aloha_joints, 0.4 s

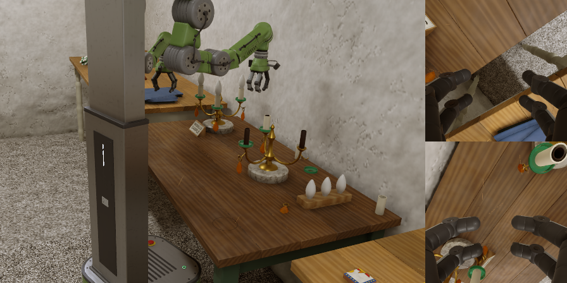R joints -2 -16 85 46 114 155 -80, 498 -179 288, 0 0 -100, -96 -27 0, 34, tips 18 -25 131, 18 25 131, -18 25 131, -18 -25 131. L joints 30 -11 57 63 55 -141 -32, 441 410 186, 0 -1 -100, -55 83 0, 63, tips 19 40 147, 18 -39 146, -18 -40 147, -18 40 146. Torso joints 802. Base. Camera -963 -1349 722, 67 66 -34, 71 -70 5
[0.528, -0.184, 0.995, 1.095, 0.955, -2.459, -0.558, 0.50, 0.019, 0.040, 0.147, 0.018, -0.039, 0.146, -0.018, -0.040, 0.147, -0.018, 0.040, 0.146, -0.032, -0.273, 1.483, 0.804, 1.993, 2.705, -1.397, 0.27, 0.018, -0.025, 0.131, 0.018, 0.025, 0.131, -0.018, 0.025, 0.131, -0.018, -0.025, 0.131, 0.802, 0.000, 0.000, 0.000]

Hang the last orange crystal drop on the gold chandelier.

[0.528, -0.181, 0.991, 1.094, 0.953, -2.456, -0.560, 0.51, 0.019, 0.039, 0.146, 0.018, -0.040, 0.146, -0.018, -0.040, 0.147, -0.018, 0.039, 0.147, -0.033, -0.270, 1.480, 0.803, 1.994, 2.705, -1.395, 0.27, 0.018, -0.025, 0.131, 0.018, 0.025, 0.131, -0.018, 0.025, 0.130, -0.018, -0.025, 0.131, 0.802, -0.001, -0.002, 0.000]
